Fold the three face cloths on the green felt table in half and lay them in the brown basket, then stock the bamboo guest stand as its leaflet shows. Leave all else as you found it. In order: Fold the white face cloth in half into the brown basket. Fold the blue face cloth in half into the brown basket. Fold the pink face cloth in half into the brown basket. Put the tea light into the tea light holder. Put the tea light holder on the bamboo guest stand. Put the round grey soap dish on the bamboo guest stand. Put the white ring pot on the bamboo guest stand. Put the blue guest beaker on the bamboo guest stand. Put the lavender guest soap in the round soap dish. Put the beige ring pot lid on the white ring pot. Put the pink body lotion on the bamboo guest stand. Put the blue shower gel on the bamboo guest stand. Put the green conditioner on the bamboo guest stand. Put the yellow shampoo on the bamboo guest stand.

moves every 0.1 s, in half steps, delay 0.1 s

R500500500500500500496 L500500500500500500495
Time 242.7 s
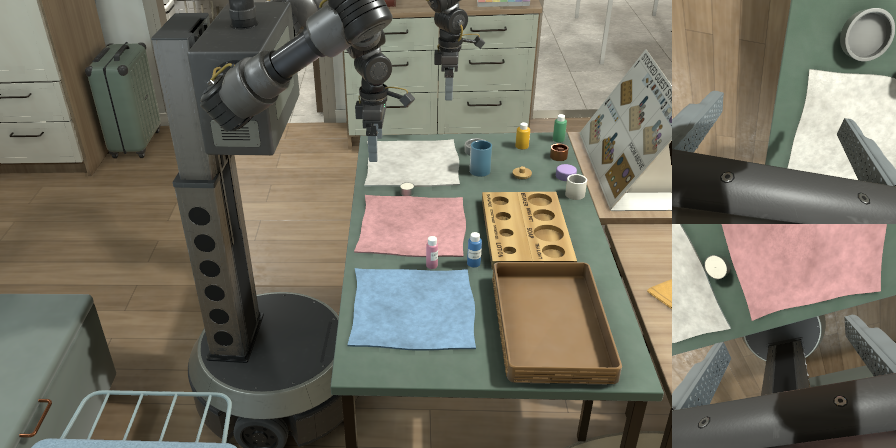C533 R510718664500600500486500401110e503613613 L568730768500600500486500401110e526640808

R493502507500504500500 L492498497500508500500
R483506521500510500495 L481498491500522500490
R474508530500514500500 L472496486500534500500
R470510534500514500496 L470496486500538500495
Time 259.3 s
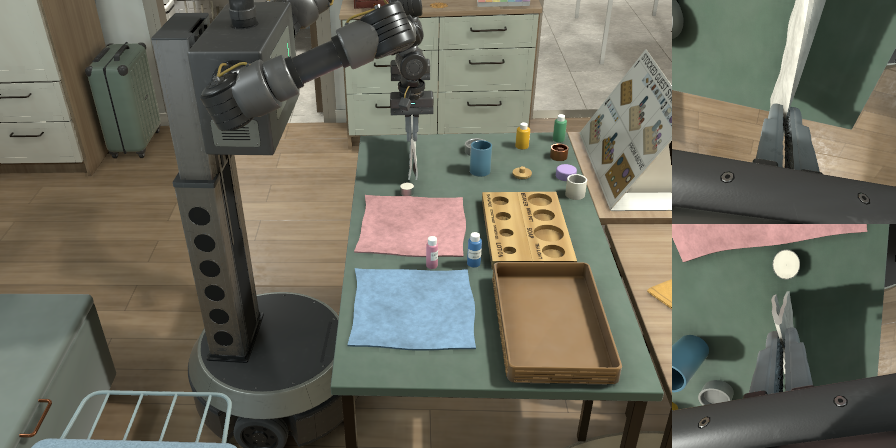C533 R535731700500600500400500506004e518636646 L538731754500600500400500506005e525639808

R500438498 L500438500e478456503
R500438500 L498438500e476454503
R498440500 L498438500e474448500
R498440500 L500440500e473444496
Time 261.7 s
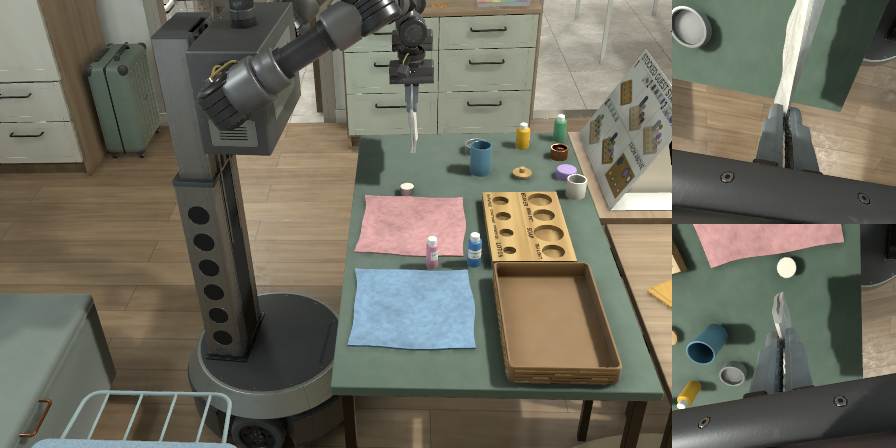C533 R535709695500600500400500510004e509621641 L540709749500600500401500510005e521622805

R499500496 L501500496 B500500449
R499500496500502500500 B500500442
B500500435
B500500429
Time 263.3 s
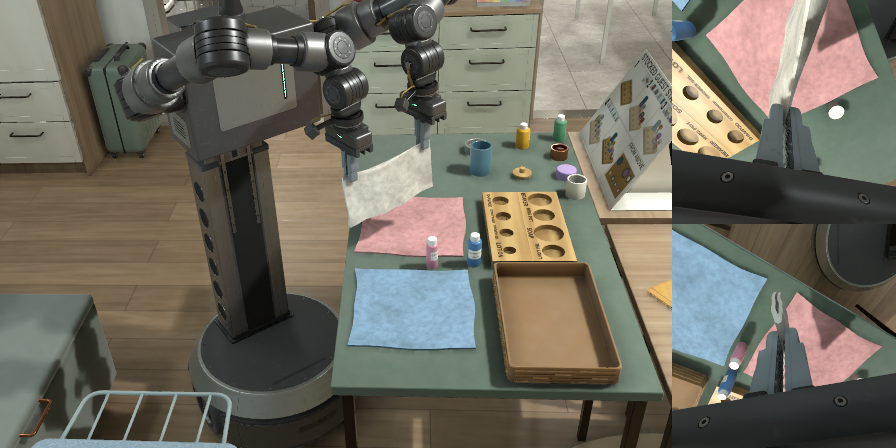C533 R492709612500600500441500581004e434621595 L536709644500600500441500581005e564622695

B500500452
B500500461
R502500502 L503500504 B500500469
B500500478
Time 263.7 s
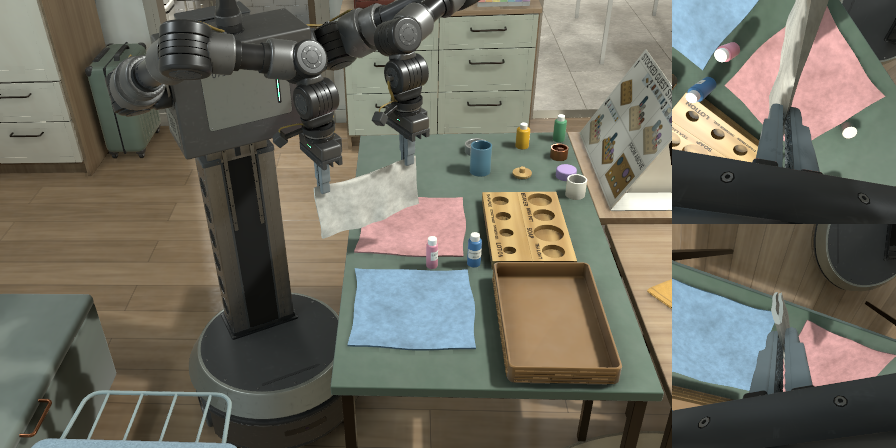C533 R478709602500600500454500589004e418621594 L526709627500600500454500589005e562622674

B500500487
R502500502 L502498502 B502500496
B508500500
B518500501
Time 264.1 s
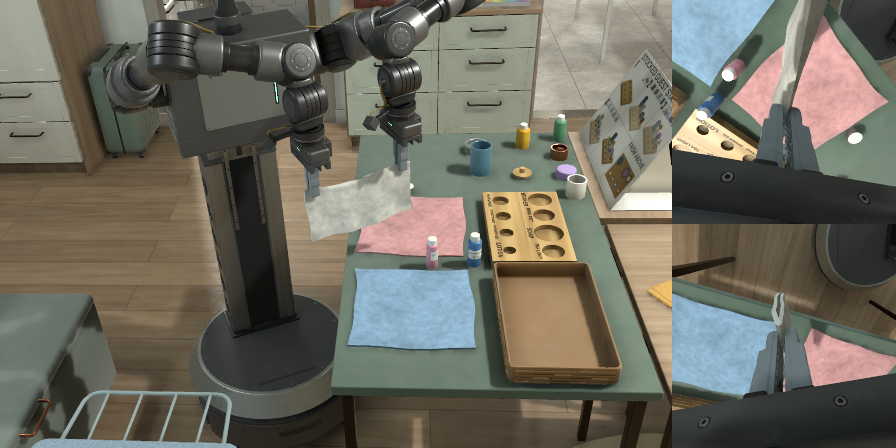C533 R474709600500600500458500591004e414621594 L523709623500600500458500591005e561622668

B529500500
L501504492 B538500500
B547500500
B555500500
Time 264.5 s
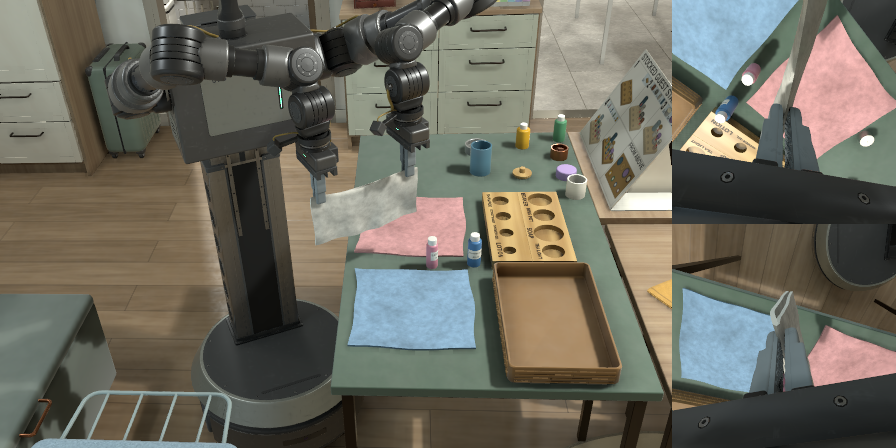C533 R478709590500600500458500591004e418621584 L527709613500600500457500591005e565622658

B560500500
B565500500
R500500498 B568500500
B568500500
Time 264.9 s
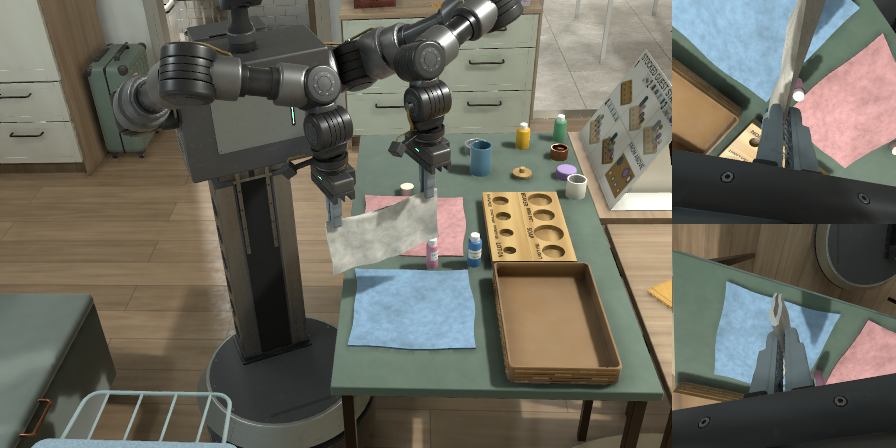C533 R487709566500600500458500591004e427621560 L536709589500600500458500591005e574622634

B567500500
B564500500
R499498504500500500500 B561500500
B554500500
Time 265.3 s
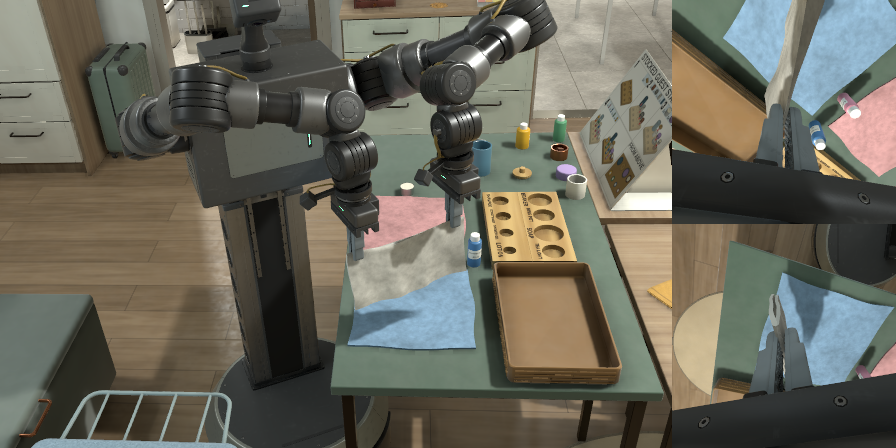C533 R497709538500600500458500591004e437621533 L546709561500600500458500591005e584622607

B545500500
B537500500
B527500500
B517500500
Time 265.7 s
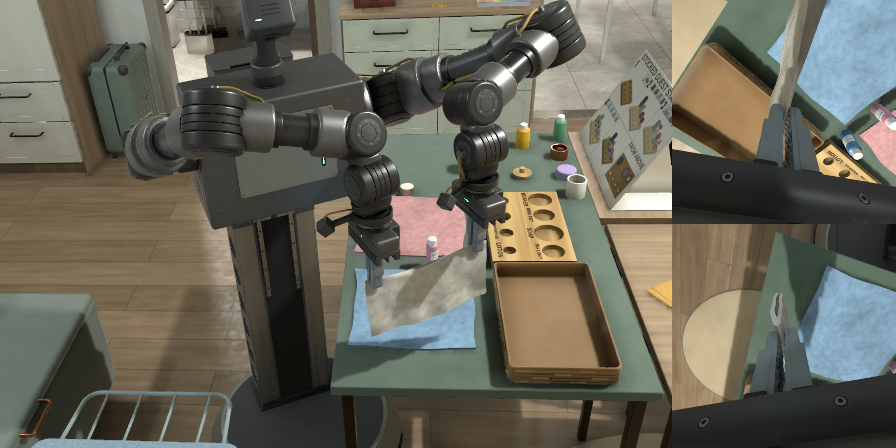C533 R504710519500600501458499591004e444621514 L553709542500600500458500591005e591622588

hold
B501500506
B499500516
B500500529
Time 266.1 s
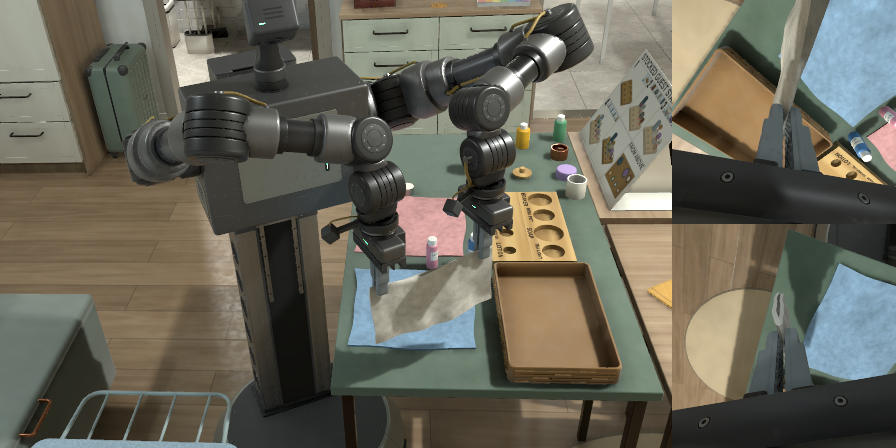C533 R506709515500600500457500590004e446621510 L555709539500600500457500590005e592622584

L504502501 B500500540
R504500501 L506502501500500502500 B500500549
B500500557
L499498504 B500500565
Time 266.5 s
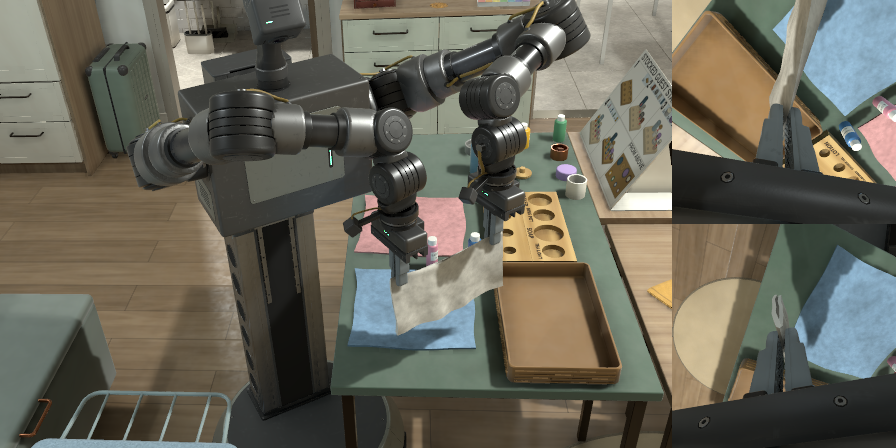C533 R517709522500600500448500585004e458621510 L563709551500600500448500585005e595622600

L499498504 B500500570
R500500502500498500500 B500500575
L500500500500498500500 B500500579
L500500502 B500500579
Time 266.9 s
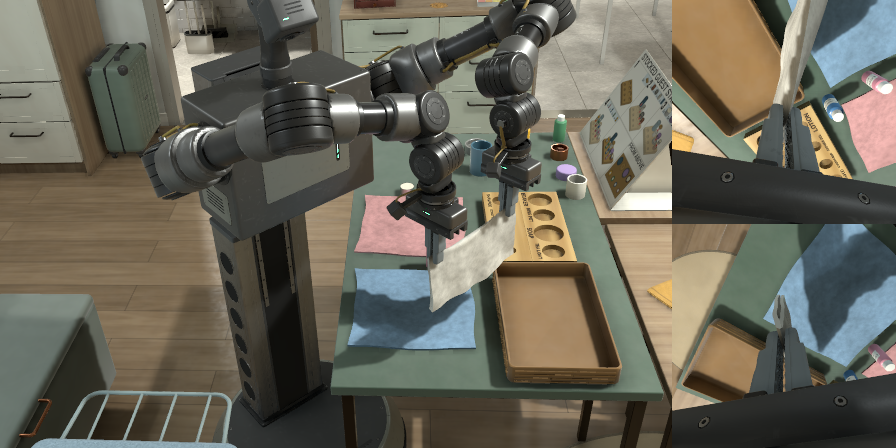C533 R535709538500600500431500572004e480621514 L574709575500600500431500573005e596622631

B500500580
B500500578
B500500576
B500500569
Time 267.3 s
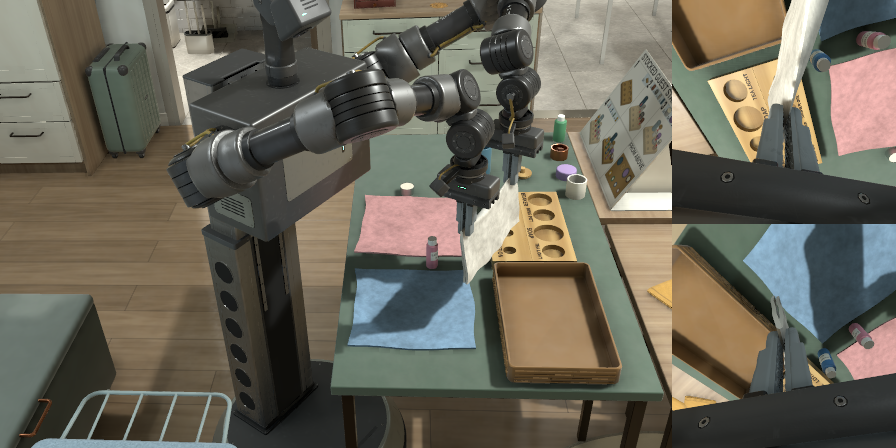C533 R552709560500600500416500554004e504622523 L581709606500600500416500554005e589622664

B500500564
B500500555
B500500547
B500500537
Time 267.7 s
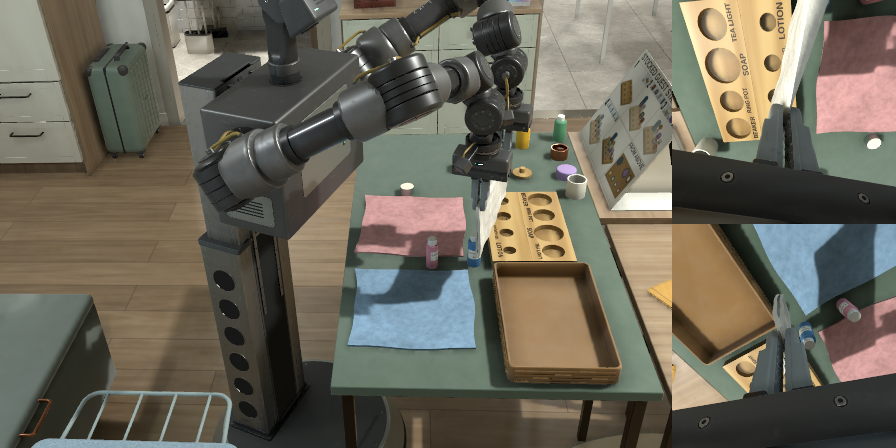C533 R561709580500600500407500537004e521622535 L580709630500600500407500537005e577622690

R499500496 L499498496 B500500526
B500500514
R499500494 L501500494
hold
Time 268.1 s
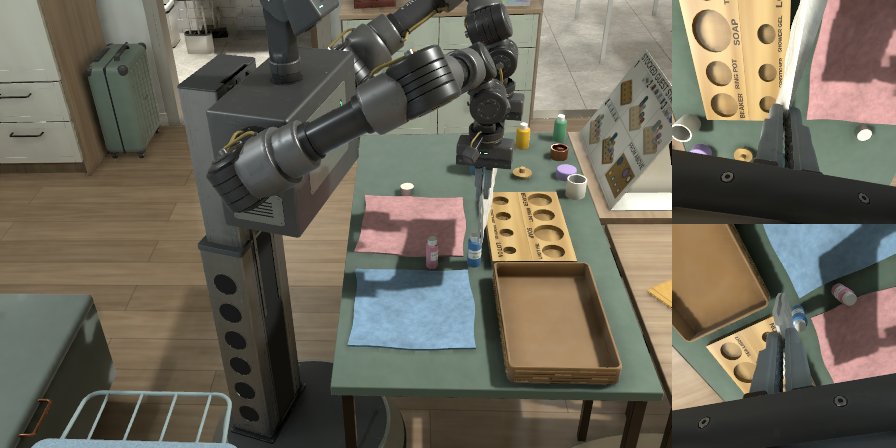C533 R563709589500600500404500529004e527622541 L579709641500600500404500529005e570622700

hold
hold
hold
hold
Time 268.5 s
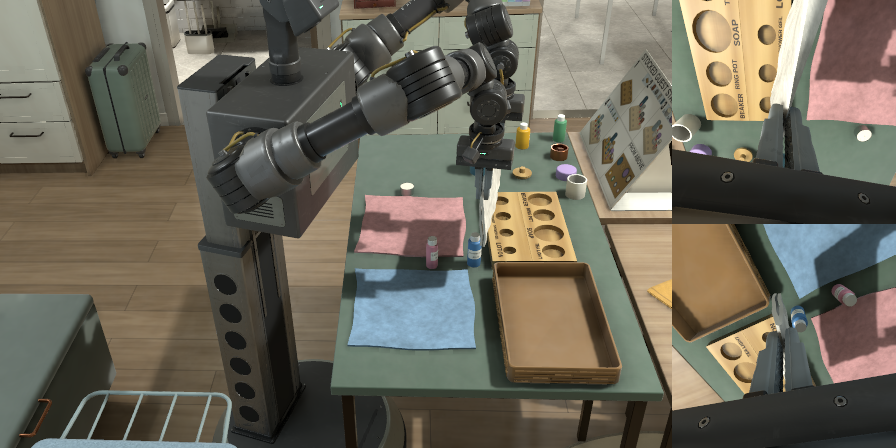C533 R563709589500600500404500529004e527622540 L579709640500600500404500529005e571622699

hold
hold
hold
hold
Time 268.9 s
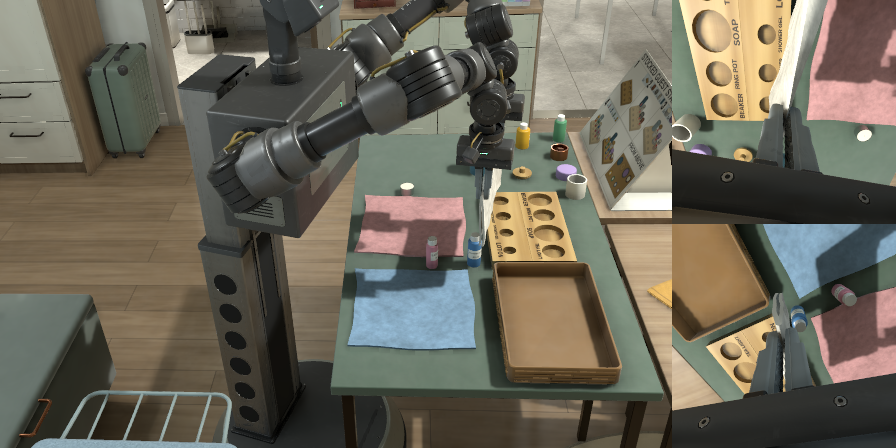C533 R563709589500600500404500529004e527622540 L579709640500600500404500529005e571622699

hold
hold
hold
hold
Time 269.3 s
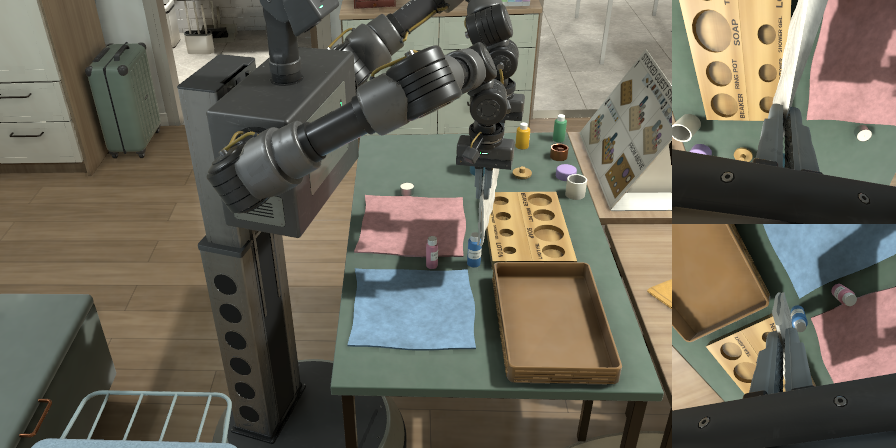C533 R563709589500600500404500529004e527622540 L579709640500600500404500529005e571622699

hold
hold
hold
hold
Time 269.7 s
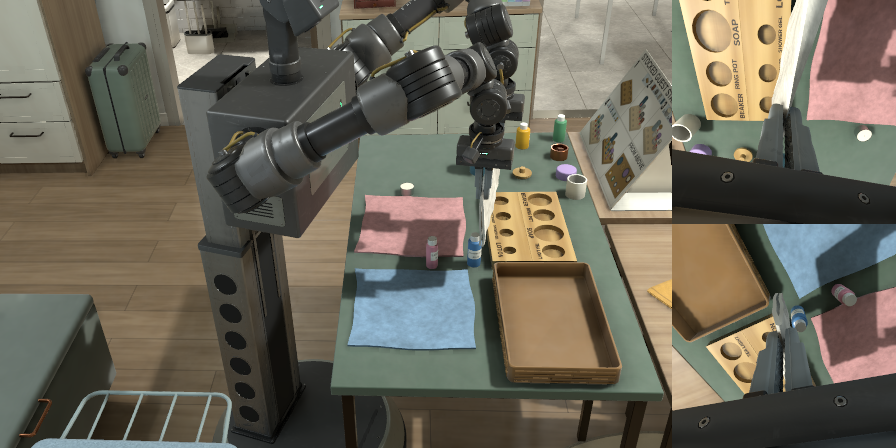C533 R563709589500600500404500529004e527622540 L579709640500600500404500529005e571622699

hold
hold
hold
hold
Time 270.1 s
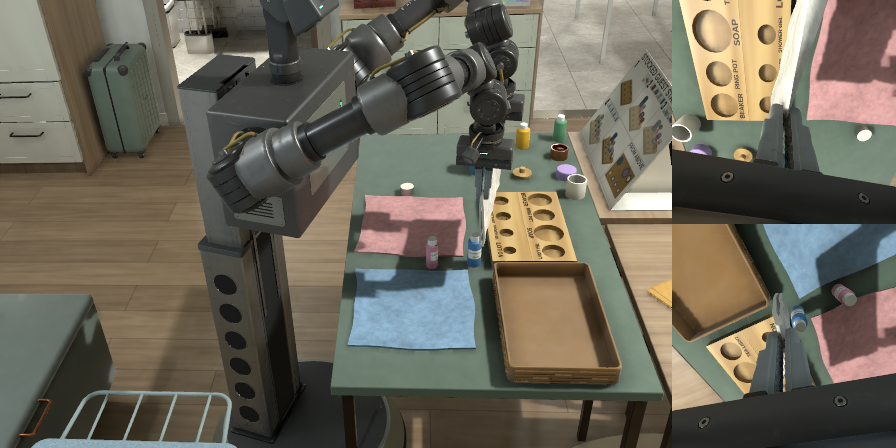C533 R563709589500600500404500529004e527622540 L579709640500600500404500529005e571622699

R503500494 L503500494
R508500485500498500500 L506500485
R516500471500496500500 L510502472500496498500
R523502460500496498500 L515502462
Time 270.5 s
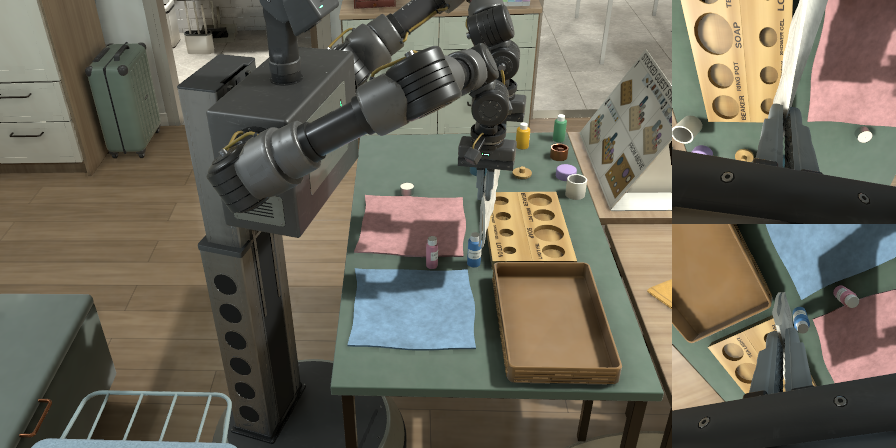C533 R564709587500600500404500528004e527622540 L580709639500600500404500528005e571622698

R529502447499494496500 L521502451500494498500
R536504438499494496500 L524502442499492496500
R543504429499492496500 L529504433499492496500
R546504423497492496500 L532504427499492496500
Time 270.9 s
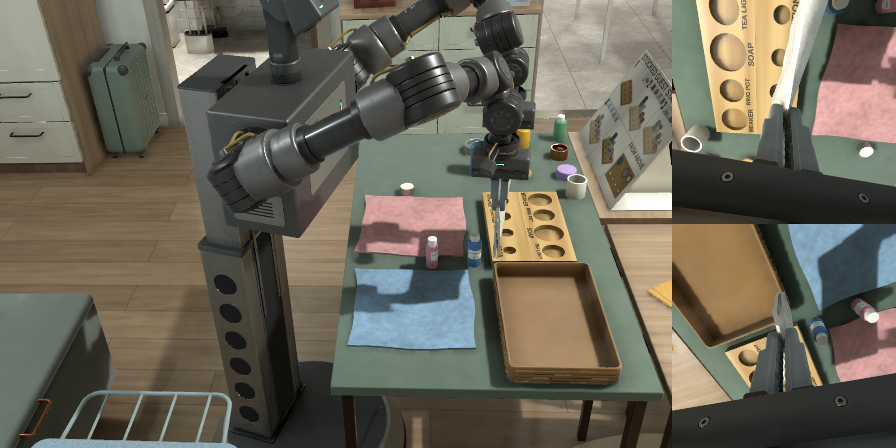C533 R571710576502600500403502525004e526622534 L584710628502600500403502524005e574622688

R551504416497492496500 L535504420497492494500
R553506414497490494500 L537506416497490494500e507502418
R554506412499490494500 L538506414499490494500
R554506412499490494500 L538506414499490494500
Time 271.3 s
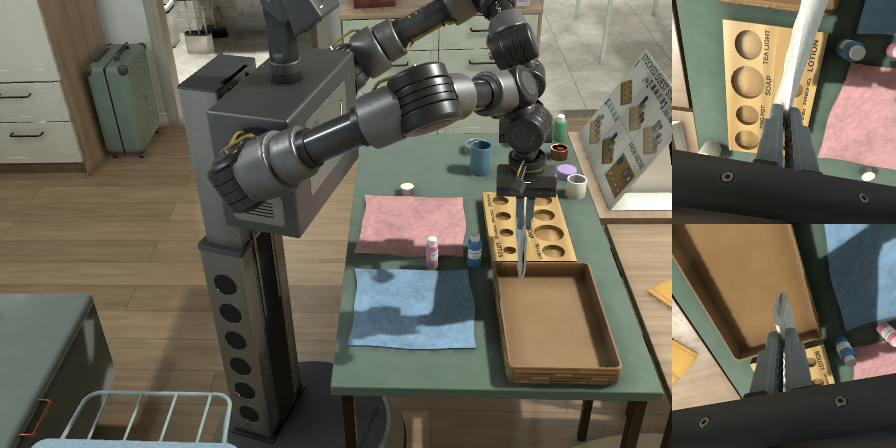C533 R581711559504600499402504518004e526623529 L591711612504600499402504518005e576623673

R556508409499492494500 L539508416499492494500
R557508413499492494500 L539508418499492494500
R554508422497492494500 L540508424499492492500
R550508426497492492500 L538510428499492492500
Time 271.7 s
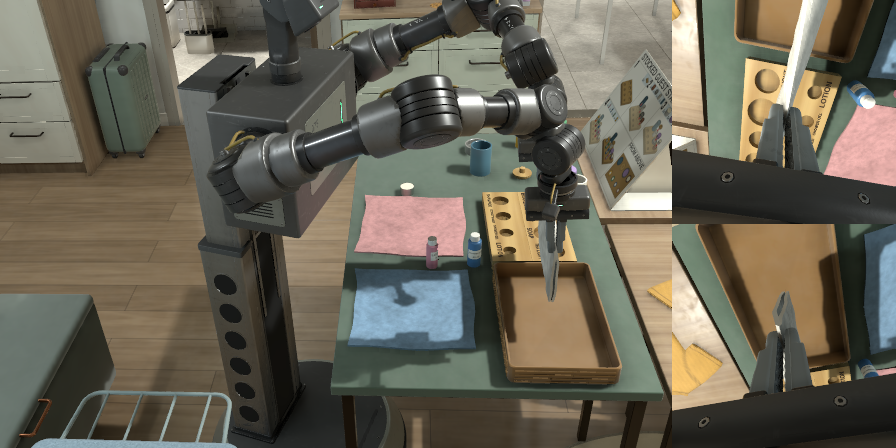C533 R592713541508600500401508513004e527627524 L599712595508600499401508513005e576625654

R547508433499494492500e513534492 L535510434497494492500
R542510440499494494500 L532510441499494494500
R538512452499496494500 L532510453499496494500
R533512463497498494500 L529512462499498494500
